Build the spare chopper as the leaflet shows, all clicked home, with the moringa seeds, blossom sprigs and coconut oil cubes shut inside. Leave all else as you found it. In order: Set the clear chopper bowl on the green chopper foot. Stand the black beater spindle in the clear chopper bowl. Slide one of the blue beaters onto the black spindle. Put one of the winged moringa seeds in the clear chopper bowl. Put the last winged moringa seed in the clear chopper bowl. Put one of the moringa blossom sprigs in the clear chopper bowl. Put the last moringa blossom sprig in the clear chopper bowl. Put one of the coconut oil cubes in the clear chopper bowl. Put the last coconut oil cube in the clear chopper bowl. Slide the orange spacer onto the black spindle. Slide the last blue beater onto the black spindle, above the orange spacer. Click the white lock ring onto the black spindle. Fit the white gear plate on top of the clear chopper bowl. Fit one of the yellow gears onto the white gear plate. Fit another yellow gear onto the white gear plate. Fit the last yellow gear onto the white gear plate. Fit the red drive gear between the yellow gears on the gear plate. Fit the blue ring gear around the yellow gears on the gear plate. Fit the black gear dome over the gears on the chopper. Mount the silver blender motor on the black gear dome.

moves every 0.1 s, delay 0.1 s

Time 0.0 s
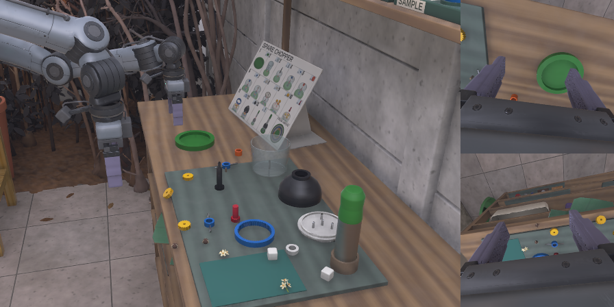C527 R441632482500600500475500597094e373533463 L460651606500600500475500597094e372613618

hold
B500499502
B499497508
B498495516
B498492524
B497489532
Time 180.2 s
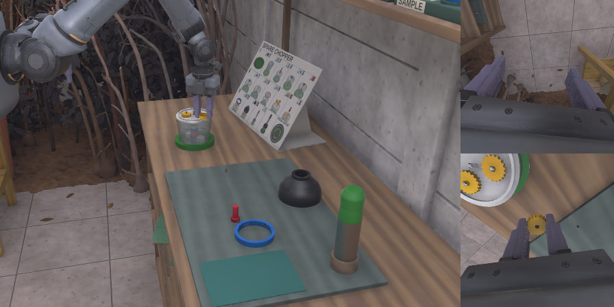C527 R481648610500600500597500474028e455530557 L336651698500600500400500503094e300612616

R485500552500490500500
R486501546500491500500e498513532
R488503538501493500500
R492508524501496500500
R495511513
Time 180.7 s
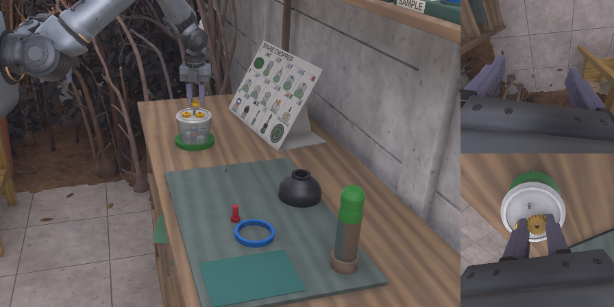C527 R474648635500600500600500490028e453536574 L336651698500600500400500503094e300612616

R498508505500499500500
hold
hold
hold
hold
hold
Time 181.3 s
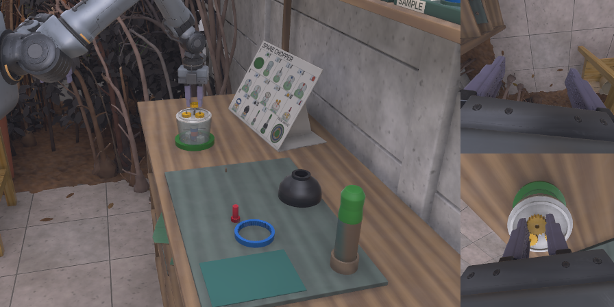C527 R473651637500600500600500491028e453537576 L336651698500600500400500503094e300612616

hold
R500499499
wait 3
R500501500
R500502500
R500503500
R500505500
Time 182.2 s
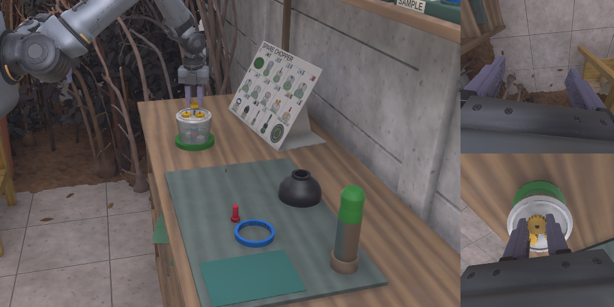C527 R473651637500600500600500491028e453537575 L336651698500600500400500503094e300612616

R500506500
R500505500
R500506499
R500506499
R500506499
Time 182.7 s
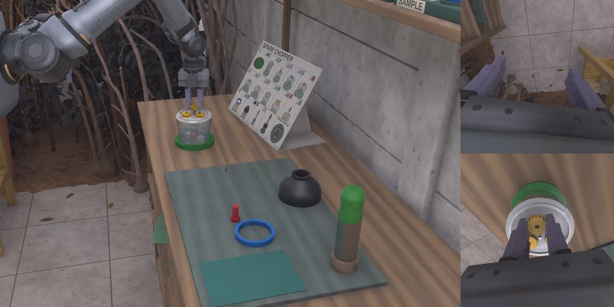C527 R473654637500600500600500491028e454539576 L336651698500600500400500503094e300612616

R500505500
R500504500
hold
hold
hold
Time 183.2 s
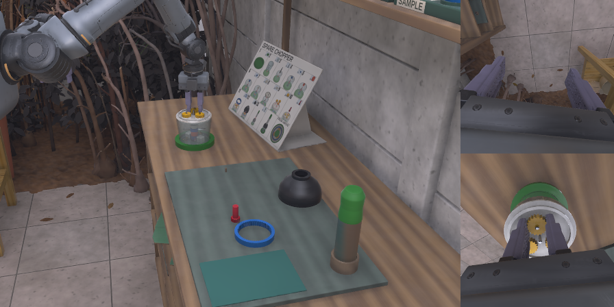C527 R473656637500600500600500491028e454540577 L336651698500600500400500503094e300612616

R500500499500500500510
R500500499500500500506
hold
hold
hold
hold
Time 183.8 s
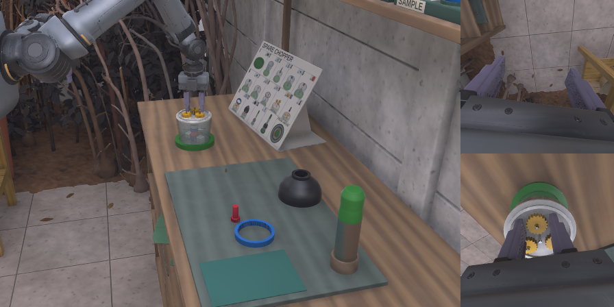C527 R473656637500600500600500491034e454540577 L336651698500600500400500503094e300612616

hold
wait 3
R500490499
R500480496500500500494
R503479490
R505485480
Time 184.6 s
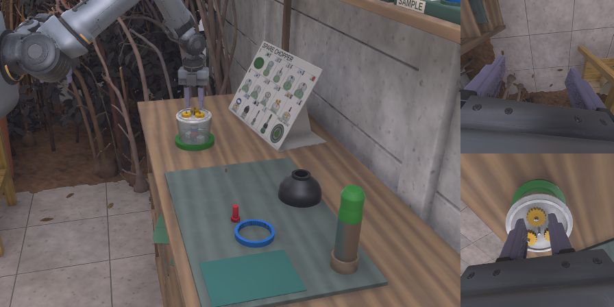C527 R474650634500600500600500491034e454536573 L336651698500600500400500503094e300612616

R508492466
R511497454
R513500448
R514501447
R514502447
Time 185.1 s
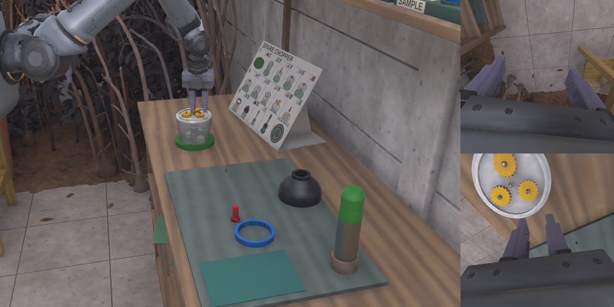C527 R479648613500600500600500491028e457532557 L336651698500600500400500503094e300612616

R513503447e495490469
R513503447
R514504447
R514504447
R514504447
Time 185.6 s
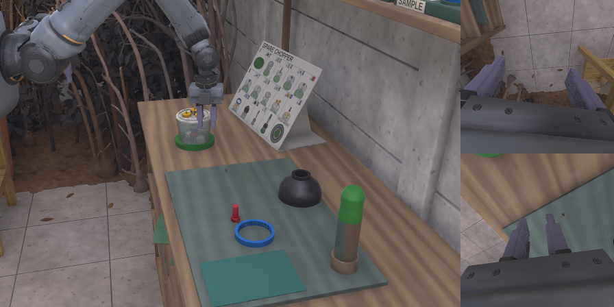C527 R487650584500600500600500491028e455527539 L336651698500600500400500503094e300612616

R514504447
R514504447
R513504447
R513504447
R514503447
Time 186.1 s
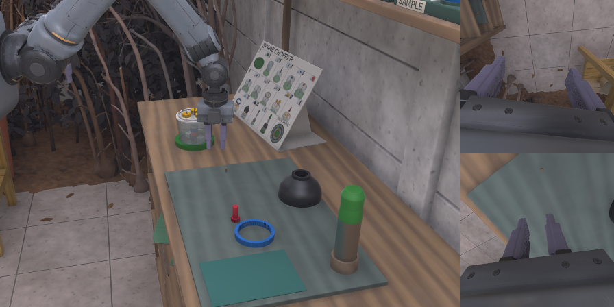C527 R495652551500600500600500491028e451524525 L336651698500600500400500503094e300612616

R514504447
R514504447
R514504447
R514504448
R512504450
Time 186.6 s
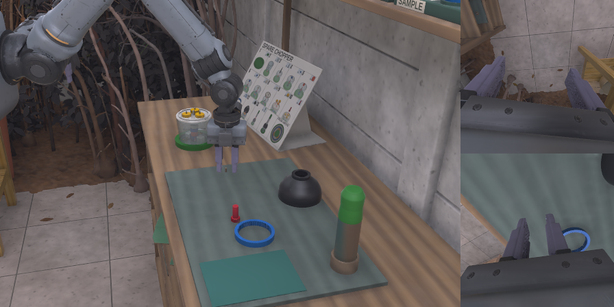C527 R503654525500600500600500491028e450526519 L336651698500600500400500503094e300612616

R510507459
R508510470
R505513483
R502514492
R500509498
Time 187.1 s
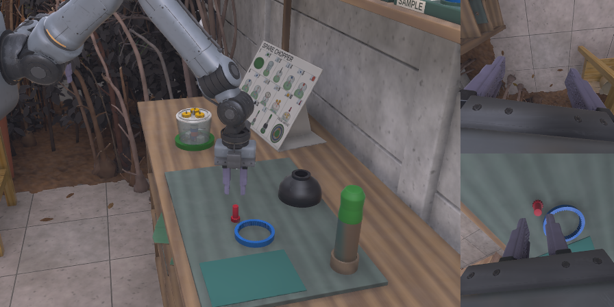C527 R507659508500600500600500491028e453531514 L336651698500600500400500503094e300612616

R500503500
hold
hold
R500508501
R500516501
R500523501
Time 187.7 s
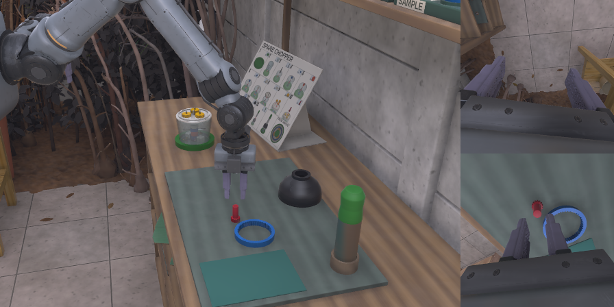C527 R507663508500600500600500491028e456535514 L336651698500600500400500503094e300612616

R500526501
R500522501
R500515500500500500480
R501508500
R500503500
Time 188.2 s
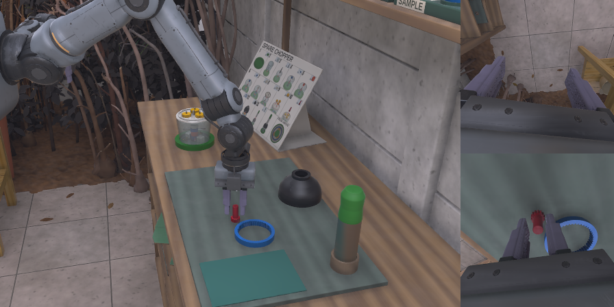C527 R507674508500600500600500491028e460542514 L336651698500600500400500503094e300612616

hold
hold
R500500500
hold
R500500500500500500504
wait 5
R499490501
R498481504e490486498
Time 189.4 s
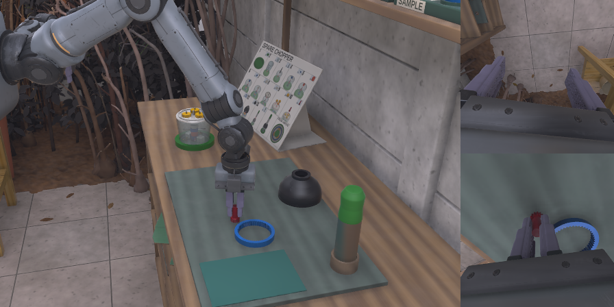C527 R507674508500600500600500491014e461542514 L336651698500600500400500503094e300612616

R495480516e489483501
R492483530e491484506
R489485542
R487487549
R485488552
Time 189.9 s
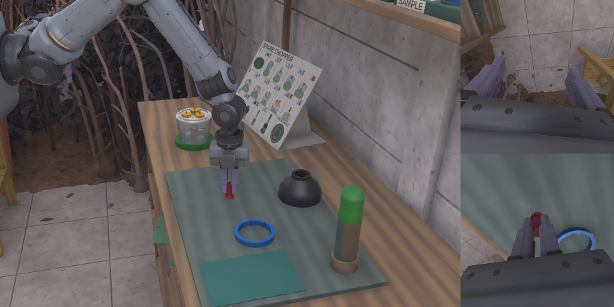C527 R502664526500600500600500491014e455532518 L336651698500600500400500503094e300612616

R486487552
R486487552
R485488552
R485488552
R486487551
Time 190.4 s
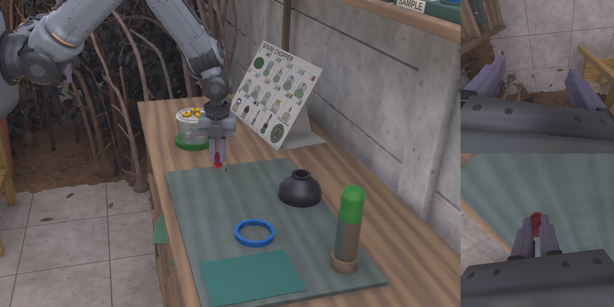C527 R494657554500600500600500491014e454528525 L336651698500600500400500503094e300612616

R487487551
R486488552
R485488552
R485488552
R486487552
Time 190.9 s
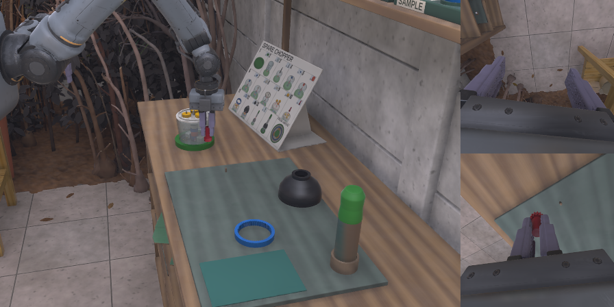C527 R486650580500600500600500491014e455528532 L336651698500600500400500503094e300612616

R486487552
R486488552
R486488553
R486491552
R486495552
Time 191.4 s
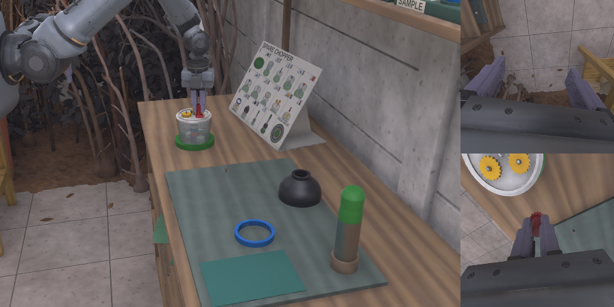C527 R478643612500600500600500491014e457531551 L336651698500600500400500503094e300612616

R488500547
R489504539
R493508525
R497510513
R499507505
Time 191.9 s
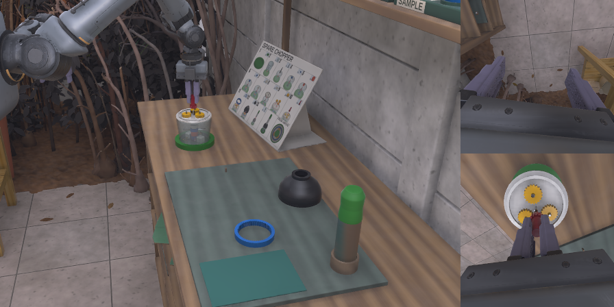C527 R473646630500600500600500491014e456535566 L336651698500600500400500503094e300612616

hold
hold
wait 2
R500501500
R501502500
R501504500
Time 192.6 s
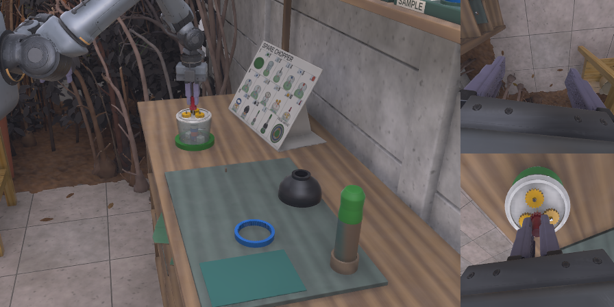C527 R472647630500600500600500491014e456536567 L336651698500600500400500503094e300612616

R500505500
R500506500
R500506499
R499507499
R500506499
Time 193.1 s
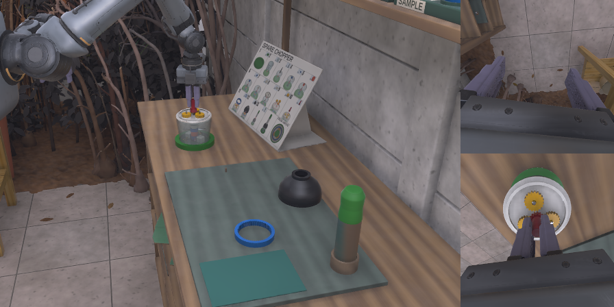C527 R473649630500600500600500491014e457537567 L336651698500600500400500503094e300612616

R500505499
R500505499
hold
hold
hold
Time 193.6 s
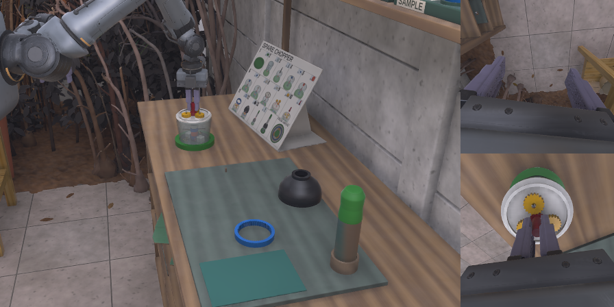C527 R473652630500600500600500491014e458538568 L336651698500600500400500503094e300612616

R500500500499500500510
R500500500499500500508
hold
hold
hold
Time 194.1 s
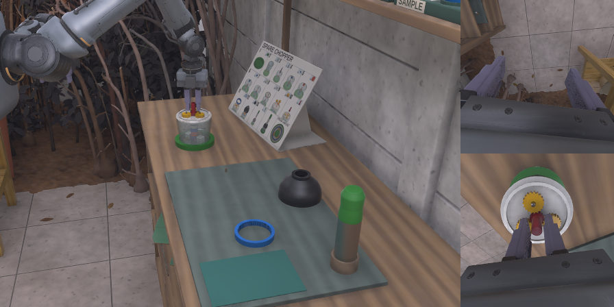C527 R473652630500600500600500491022e457538569 L336651698500600500400500503094e300612616

hold
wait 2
R500490499
R500480498500500500503
R501476495500501500500
R503478488
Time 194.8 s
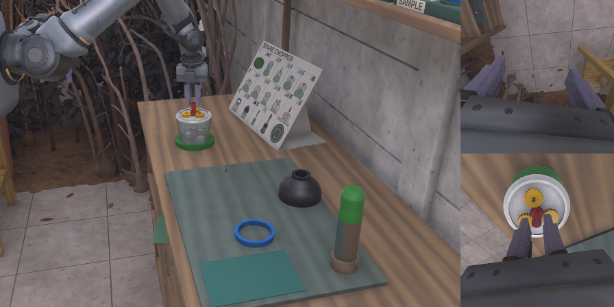C527 R473645629500600500600500491022e456535565 L336651698500600500400500503094e300612616

R507486475500503500500
R510495461500504500500
R512500453500505500500
R514501450500506500500
R514504449499506500500
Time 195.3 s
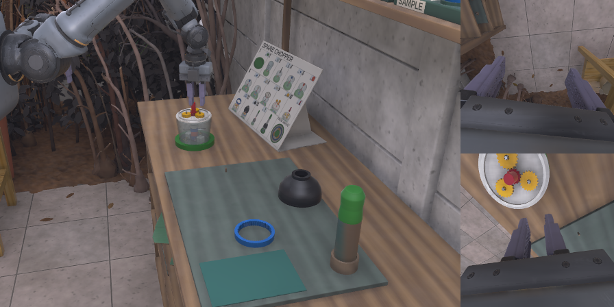C527 R478641611500600500599500484025e458531550 L336651698500600500400500503094e300612616

R514507449499506500500e496494467
R514508449500506500500e494493469
R515508449500506500500
R515508449500506500500
R514508449500505500500
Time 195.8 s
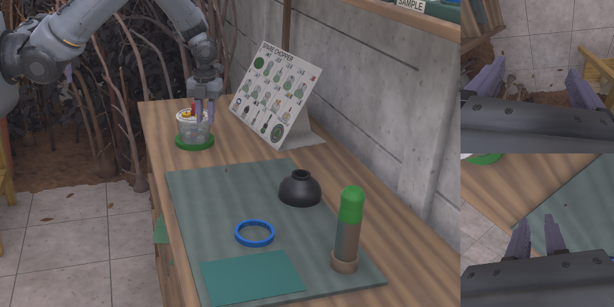C527 R486645582500600500596500473025e456529531 L336651698500600500400500503094e300612616

R514508449499505500500
R514508449499506500500
R514508449500506500500
R514508448500506500500
R515508449500506500500
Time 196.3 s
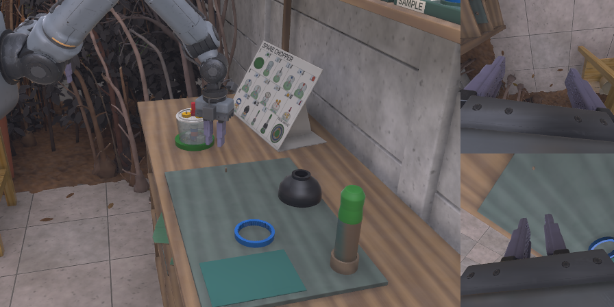C527 R494650554500600500593500462025e451527519 L336651698500600500400500503094e300612616

R515508449500506500500
R514508449500506500500
R514507449500506500500
R514508449499506499500
R514508449499506499500
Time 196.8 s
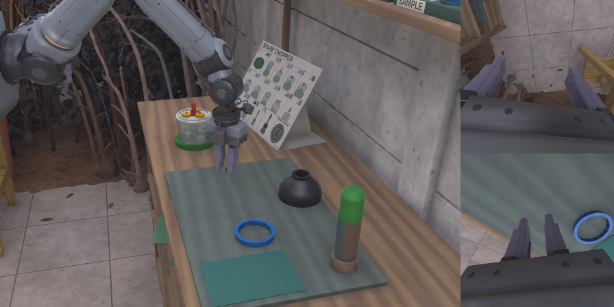C527 R502654526500600501588501452025e450529510 L336651698500600500400500503094e300612616

R514508450500505500500
R514508452500505500500
R511510461500505500500e504515487
R508513471500503500500
R505515484
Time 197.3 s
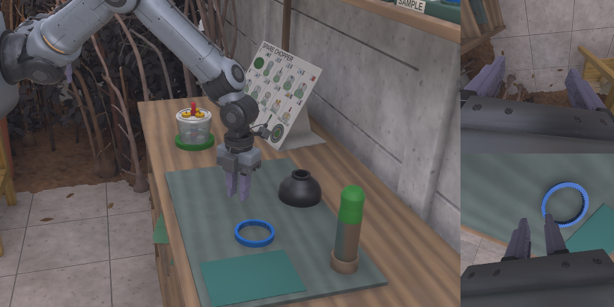C527 R510660500500600501582501443025e452537502 L336651698500600500400500503094e300612616

R502514494499501499500
R500509499
R500503499500500500500
hold
hold
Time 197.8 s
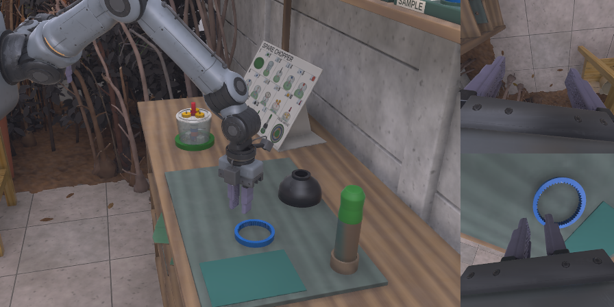C527 R510664498500600500582500443025e454540502 L336651698500600500400500503094e300612616

R499507501
R499516501
R499524501
R500526501
R500522502
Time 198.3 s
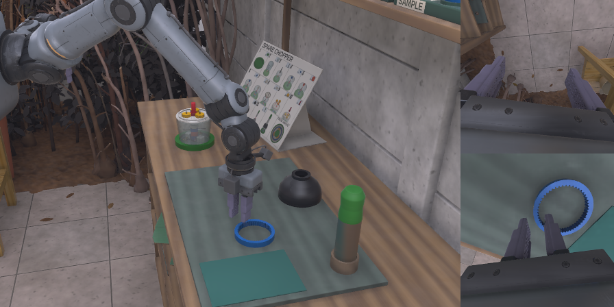C527 R510673498500600500582500443025e457546502 L336651698500600500400500503094e300612616

R500515501500500500475
R500508499
hold
hold
hold
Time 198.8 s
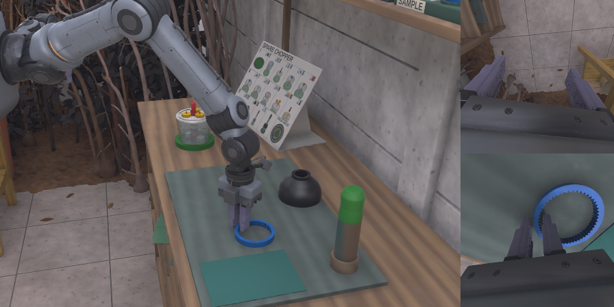C527 R510678498500600500582500443013e459549502 L336651698500600500400500503094e300612616

hold
R500500500
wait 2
R499490501
R498481504
R495479515
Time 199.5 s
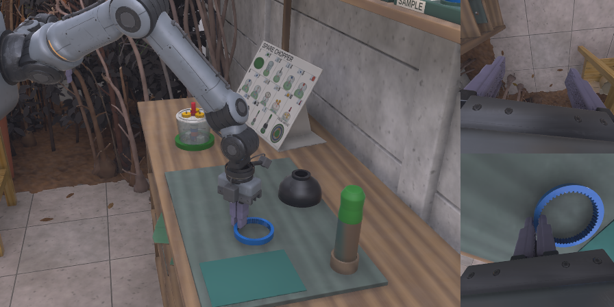C527 R509675499500600500582500443008e458548502 L336651698500600500400500503094e300612616

R491482528e492484503
R487484540e492484504
R485485547
R484486550
R484486550
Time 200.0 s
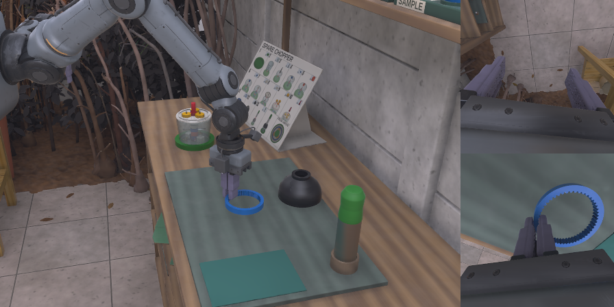C527 R502664521500600500582500443008e454537506 L336651698500600500400500503094e300612616

R484486550
R484485550
R484485550e500495507
R484486549
R484486550
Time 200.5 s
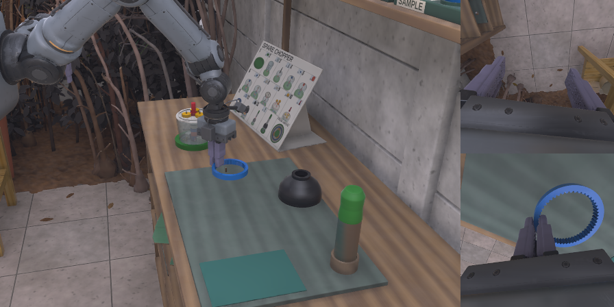C527 R493656548500600500582500443008e453533511 L336651698500600500400500503094e300612616

R484486550
R484486550
R484486550
R484486549
R483486550
